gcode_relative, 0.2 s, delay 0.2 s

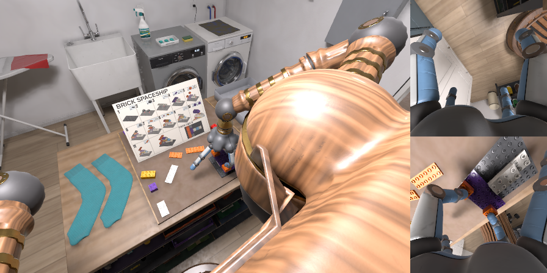R 361 -502 944, 0 0 -100, -94 35 0, 73, tips 0 -46 178, 146 0 158, 0 46 177, -146 0 157. L 554 477 1067, 0 0 -100, 0 -100 0, 195, tips 0 110 179, 110 0 179, 0 -110 179, -110 0 179. Base. Head -50 48. Camera 85 -61 1666, 43 -51 -75, -76 -65 0

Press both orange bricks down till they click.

T1 G91 G1 X-0.3 Y0.9 Z-2.1 A0.0 B0.0 C0.0 S81.1
T1 M100 (thumb) 0.0 -1.5 1.1
T1 M100 (middle) 0.2 0.9 0.9
T2 G91 G1 X-0.1 Y0.4 Z-0.1
